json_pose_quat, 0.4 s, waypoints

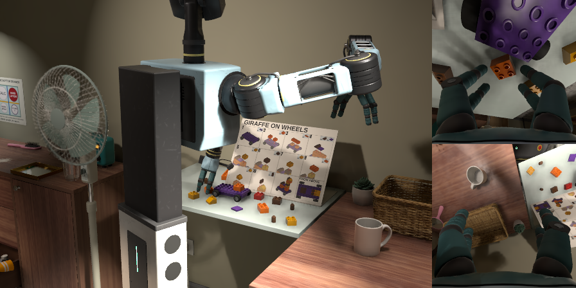R 491 -256 388, 0 0 -100, 0 100 0, 112, tips 19 -66 131, 19 66 131, -19 66 131, -19 -66 131. L 347 327 25, -17 18 -97, -74 -68 0, 52, tips 18 34 131, 19 -34 131, -19 -34 131, -19 34 131. Base. Camera -842 -1188 721, 61 75 -26, 77 -64 0
{"right": {"position": [0.491, -0.256, 0.388], "rotation": [0.001, 0.000, -1.000, 0.000], "gripper": 0.112, "thumb": [0.019, -0.066, 0.131], "index": [0.019, 0.066, 0.131], "middle": [-0.019, 0.066, 0.131], "ring": [-0.019, -0.066, 0.131]}, "left": {"position": [0.347, 0.327, 0.025], "rotation": [0.049, -0.908, 0.400, 0.114], "gripper": 0.052, "thumb": [0.018, 0.034, 0.131], "index": [0.019, -0.034, 0.131], "middle": [-0.019, -0.034, 0.131], "ring": [-0.019, 0.034, 0.131]}, "base": [0.000, 0.000, 0.000]}

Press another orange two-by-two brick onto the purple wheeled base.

{"right": {"rotation": [0.000, 0.000, -1.000, 0.000]}, "left": {"position": [0.347, 0.327, 0.024], "rotation": [0.049, -0.908, 0.400, 0.113], "gripper": 0.042, "thumb": [0.018, 0.029, 0.131], "index": [0.019, -0.029, 0.131], "middle": [-0.019, -0.029, 0.131], "ring": [-0.019, 0.029, 0.131]}}
